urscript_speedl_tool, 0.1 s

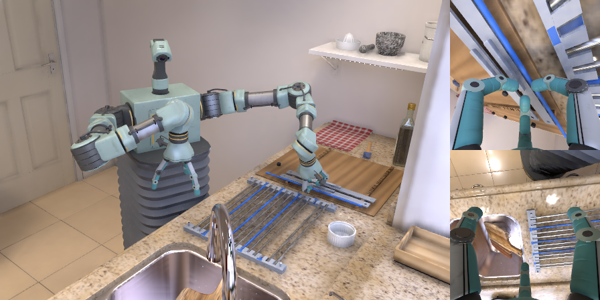R -131 689 1230, 0 100 1, 95 0 30, 142, tips 0 -82 147, 71 41 147, -71 41 147. L 369 843 1506, 28 88 38, -53 47 -70, 23, tips 0 20 132, 17 -10 133, -17 -10 132. Base. Camera 1128, 1 42 91, 100 -2 0

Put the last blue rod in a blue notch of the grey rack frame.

speedl(in_tool([0.000, 0.000, 0.000, 0.00, 0.00, 0.00]), a=5) # right
rq_move(0) # right
set_thumb([0.000, 0.000, 0.000]) # right
set_index([0.000, 0.000, 0.000]) # right
set_middle([0.000, 0.000, 0.000]) # right
speedl(in_tool([-0.001, 0.013, 0.027, 0.00, 0.00, 0.00]), a=5) # left
rq_move(213) # left
set_thumb([0.000, 0.000, 0.000]) # left
set_index([0.000, 0.000, 0.000]) # left
set_middle([0.000, 0.000, 0.000]) # left
set_base([0.000, 0.000, 0.00])
